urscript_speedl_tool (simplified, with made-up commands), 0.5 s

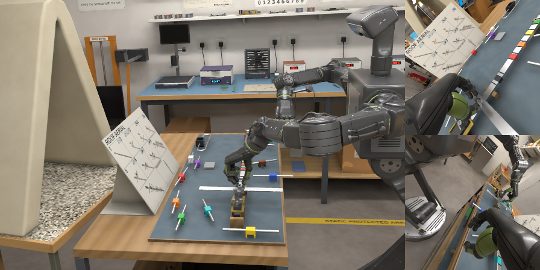R 324 559 1658, 1 100 0, -14 0 -99, 32, tips 15 23 124, 24 71 125, 7 71 126, -10 40 66, -21 39 59. L 91 590 1294, 0 100 0, 86 0 -52, 16, tips 15 -32 124, 24 -62 125, 6 -62 125, -10 -40 66, -21 -39 59. Base. Camera 683, -2 31 95, 100 5 0

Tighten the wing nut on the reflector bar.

right: speedl(in_tool([-0.001, -0.001, 0.001, 0.00, 0.00, 0.00]), a=5)
right: rq_move(168)
right: set_thumb([0.000, 0.000, 0.000])
right: set_index([0.000, 0.000, 0.000])
right: set_middle([0.000, 0.000, 0.000])
right: set_ring([0.000, 0.000, 0.000])
right: set_little([0.000, 0.000, 0.000])
left: speedl(in_tool([0.004, 0.006, 0.012, 0.00, 0.01, -2.04]), a=5)
left: rq_move(214)
left: set_thumb([0.000, 0.000, 0.000])
left: set_index([0.000, 0.000, 0.000])
left: set_middle([0.000, 0.000, 0.000])
left: set_ring([0.000, 0.000, 0.000])
left: set_little([0.000, 0.000, 0.000])
set_base([0.000, 0.000, 0.000])
